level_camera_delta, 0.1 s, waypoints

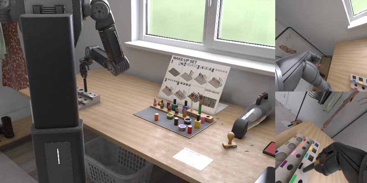R -341 584 1778, 0 100 0, -64 0 77, 10, tips 12 25 104, 20 47 106, 5 48 105, -8 36 47, -18 35 43. L -490 160 1831, 0 100 0, 13 0 -99, 81, tips 13 10 103, 18 -89 104, 3 -90 105, -11 -90 102, -24 -88 86. Base. Camera 1511, 0 36 93, 100 0 0

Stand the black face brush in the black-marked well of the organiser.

R499501507500501500490t503512497i499491497m500496498r500500500l500500500 L500500500500500500500 B500501500
